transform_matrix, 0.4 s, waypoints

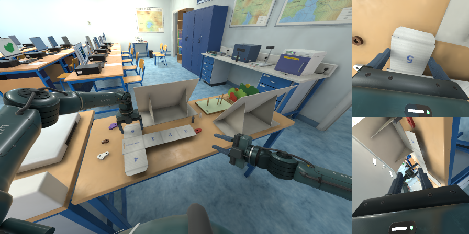R 473 -106 142, 58 76 -28, -46 2 -89, 40. L 584 345 48, 0 1 -100, 47 -88 -1, 99. Base. Camera 116 13 521, 79 12 -60, 15 -99 0
right matrix: 0.670 -0.459 0.583 0.473 -0.648 0.022 0.762 -0.106 -0.363 -0.888 -0.282 0.142; gripper: 0.040
left matrix: 0.882 0.472 -0.002 0.584 0.472 -0.882 0.005 0.345 0.001 -0.005 -1.000 0.048; gripper: 0.099
base: 0.000 0.000 0.000

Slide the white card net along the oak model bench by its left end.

right matrix: 0.337 -0.689 0.642 0.470 -0.591 0.377 0.714 -0.112 -0.733 -0.620 -0.280 0.126
left matrix: 0.937 0.349 -0.008 0.547 0.349 -0.937 0.000 0.264 -0.007 -0.003 -1.000 0.052; gripper: 0.093
